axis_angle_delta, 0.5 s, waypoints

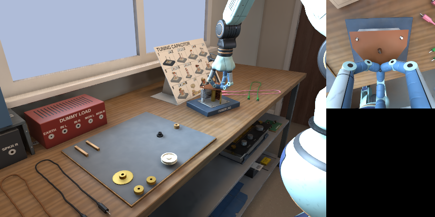R 425 -213 903, 6 -3 -100, -72 -70 -2, 1, tips 0 -10 131, 8 4 131, -6 3 129. Base. Camera -57 641 1234, 64 -65 -40, -72 -69 -3

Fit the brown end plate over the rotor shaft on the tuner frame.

position: 0.0 0.0 -1.0; rotation: -0.44 -0.89 0.09 0.1; gripper: 0.0; thumb: 0.0 1.0 -0.8; index: -1.2 -1.2 -1.3; middle: 1.0 -0.6 -0.9
base: 0.0 0.0 0.0
